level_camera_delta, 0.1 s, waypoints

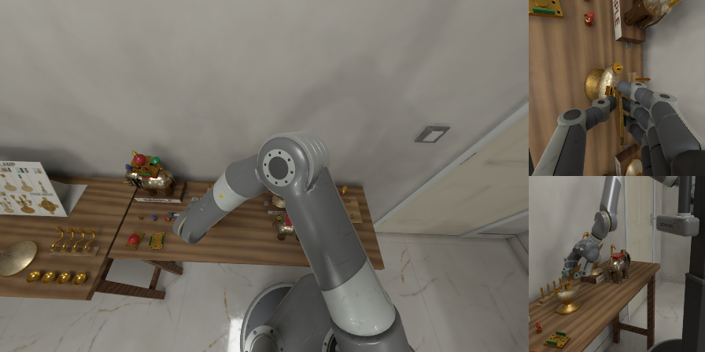R -267 800 357, -21 82 53, 16 -51 85, 0, tips 0 -11 175, 30 9 178, 0 11 178, -30 8 178. Base. Head 43 56. Camera 1776, 0 83 56, 100 0 0

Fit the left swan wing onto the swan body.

R492504502498499496500t500516492i500492497m500490496r500492497 B500500500
